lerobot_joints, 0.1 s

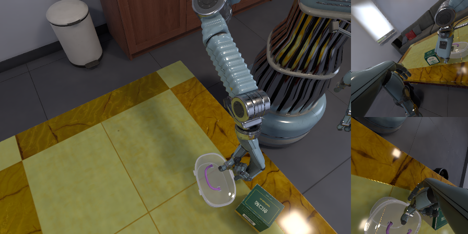R joints 49 50 -49 81 53 -53 -76, 624 -245 56, 53 -59 -61, 0 72 -69, 27, tips 17 53 128, 16 124 127, 7 69 82, -9 63 72, -20 60 63. L joints 15 8 -43 137 -31 -95 36, 432 11 213, 0 0 -100, -100 0 0, 108, tips 16 -23 126, 25 -155 127, 7 -155 127, -11 -156 122, -28 -156 103. Torso joints 196. Camera 908 -339 752, -53 -14 -84, -23 97 -2
{"right_j1.pos": 49.4, "right_j2.pos": 50.2, "right_j3.pos": -48.9, "right_j4.pos": 80.6, "right_j5.pos": 53.4, "right_j6.pos": -53.1, "right_j7.pos": -75.7, "right_grip.pos": 25, "right_thumb_x.pos": 16.6, "right_thumb_y.pos": 53.3, "right_thumb_z.pos": 127.9, "right_index_x.pos": 16.1, "right_index_y.pos": 124.2, "right_index_z.pos": 127.3, "right_middle_x.pos": 6.6, "right_middle_y.pos": 69.5, "right_middle_z.pos": 81.8, "right_ring_x.pos": -9.2, "right_ring_y.pos": 62.9, "right_ring_z.pos": 71.5, "right_little_x.pos": -20.5, "right_little_y.pos": 60.4, "right_little_z.pos": 62.8, "left_j1.pos": 15.3, "left_j2.pos": 7.8, "left_j3.pos": -43.3, "left_j4.pos": 137.4, "left_j5.pos": -30.7, "left_j6.pos": -95.1, "left_j7.pos": 36.4, "left_grip.pos": 100, "left_thumb_x.pos": 16.1, "left_thumb_y.pos": -22.9, "left_thumb_z.pos": 126.4, "left_index_x.pos": 24.9, "left_index_y.pos": -155.2, "left_index_z.pos": 127.3, "left_middle_x.pos": 6.5, "left_middle_y.pos": -155.1, "left_middle_z.pos": 127.3, "left_ring_x.pos": -11.4, "left_ring_y.pos": -155.8, "left_ring_z.pos": 122.5, "left_little_x.pos": -28.0, "left_little_y.pos": -155.7, "left_little_z.pos": 103.1, "t1.pos": 195.8}

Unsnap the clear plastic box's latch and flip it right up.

{"right_j1.pos": 49.5, "right_j2.pos": 50.0, "right_j3.pos": -49.0, "right_j4.pos": 78.6, "right_j5.pos": 54.1, "right_j6.pos": -52.1, "right_j7.pos": -77.5, "right_grip.pos": 24, "right_thumb_x.pos": 15.7, "right_thumb_y.pos": 53.9, "right_thumb_z.pos": 127.8, "right_index_x.pos": 16.2, "right_index_y.pos": 123.9, "right_index_z.pos": 127.3, "right_middle_x.pos": 6.6, "right_middle_y.pos": 69.0, "right_middle_z.pos": 82.1, "right_ring_x.pos": -9.4, "right_ring_y.pos": 62.9, "right_ring_z.pos": 71.5, "right_little_x.pos": -19.6, "right_little_y.pos": 60.6, "right_little_z.pos": 62.9, "left_j1.pos": 15.3, "left_j2.pos": 7.8, "left_j3.pos": -43.3, "left_j4.pos": 137.4, "left_j5.pos": -30.7, "left_j6.pos": -95.1, "left_j7.pos": 36.4, "left_grip.pos": 100, "left_thumb_x.pos": 16.1, "left_thumb_y.pos": -22.9, "left_thumb_z.pos": 126.4, "left_index_x.pos": 24.9, "left_index_y.pos": -155.2, "left_index_z.pos": 127.3, "left_middle_x.pos": 6.5, "left_middle_y.pos": -155.1, "left_middle_z.pos": 127.3, "left_ring_x.pos": -11.4, "left_ring_y.pos": -155.8, "left_ring_z.pos": 122.5, "left_little_x.pos": -28.0, "left_little_y.pos": -155.7, "left_little_z.pos": 103.1, "t1.pos": 195.8}
